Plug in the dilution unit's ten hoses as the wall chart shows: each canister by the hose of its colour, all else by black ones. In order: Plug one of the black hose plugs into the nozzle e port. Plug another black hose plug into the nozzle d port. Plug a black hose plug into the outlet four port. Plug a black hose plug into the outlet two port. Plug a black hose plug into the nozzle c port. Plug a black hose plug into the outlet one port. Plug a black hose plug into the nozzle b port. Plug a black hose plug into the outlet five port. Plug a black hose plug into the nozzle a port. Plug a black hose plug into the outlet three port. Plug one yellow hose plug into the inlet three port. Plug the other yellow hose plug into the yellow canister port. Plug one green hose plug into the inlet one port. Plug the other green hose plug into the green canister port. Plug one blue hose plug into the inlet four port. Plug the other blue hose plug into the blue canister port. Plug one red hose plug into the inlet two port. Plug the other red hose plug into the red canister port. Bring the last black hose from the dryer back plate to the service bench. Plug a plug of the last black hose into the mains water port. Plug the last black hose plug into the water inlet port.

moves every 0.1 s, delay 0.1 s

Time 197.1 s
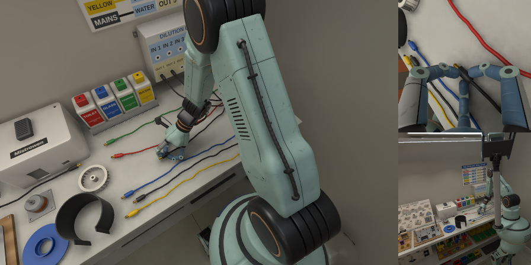C558 R466670332450579465564561546017t500483633i515507633m486507633e509538330 E468558

Rt500502498i496499497m506498497
Rt500503498i496500497
Rt500504499i495500498
Rt500503499i494499497m506499497
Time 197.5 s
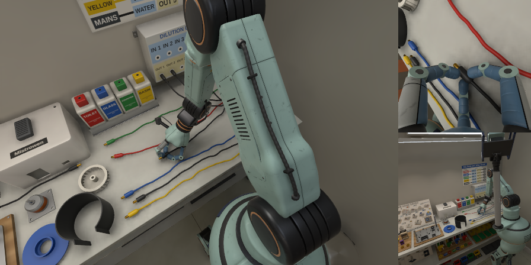C558 R466670332450579465564561546015t500484631i514506632m487505632e509538331 E468558

Rt500503499i493499497m507498497
R499500499t500503499i492498496m508498496
R499497499
R500494499t500503499i491497495m509497495
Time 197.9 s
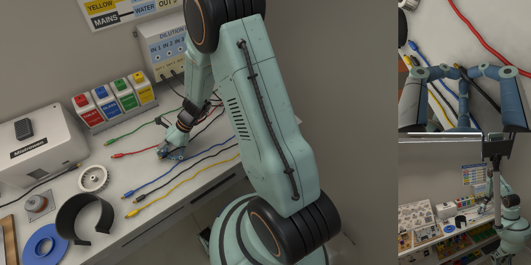C558 R466670331450579465564561546014t500485631i514506632m487505632e509538330 E468558

R500491500t500503499i490497494m510496494
R500488501i489496493m511496493
R500485500
R500483500
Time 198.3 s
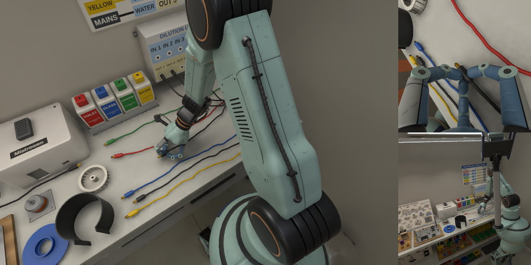C558 R466666332450579465564561546012t500487630i514506632m487505632e510535328 E468558

R500482500m511497492
R500489499t500501500i488497492
Rm512497492
R500500500
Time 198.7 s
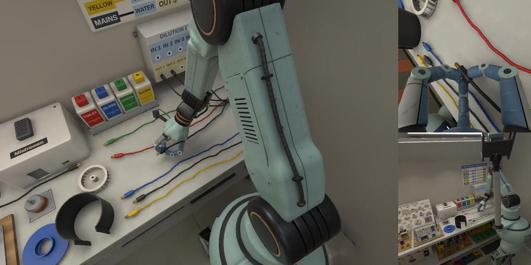C558 R466660331450579465564561546012t500487630i514506632m487505632e512530324 E468558

hold
Rt500501501
hold
hold
Rm512498492
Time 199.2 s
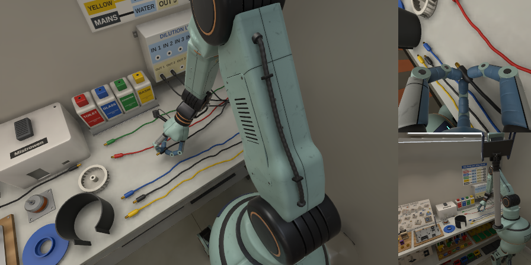C558 R466660331450579464564561546012t500487630i514506632m487505632e512530324 E468558

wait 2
Rt500500501
hold
R501498501500502500500m513498492
R504487506500507501500
